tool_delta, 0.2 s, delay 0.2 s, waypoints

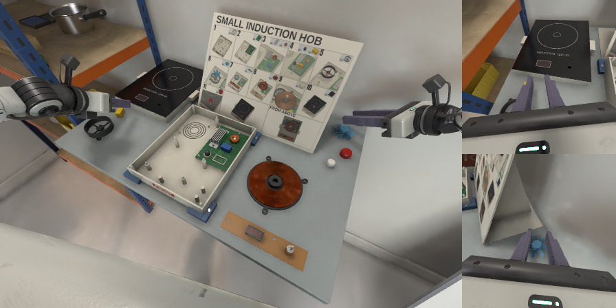R 367 423 468, -42 59 69, 86 1 51, 34. L -352 423 534, 12 65 75, 99 -1 -16, 28. Base. Head 15 52. Camera 491, 0 79 61, 100 0 0

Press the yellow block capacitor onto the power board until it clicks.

R500500500 L508462512510501493500 B501500500 E501499
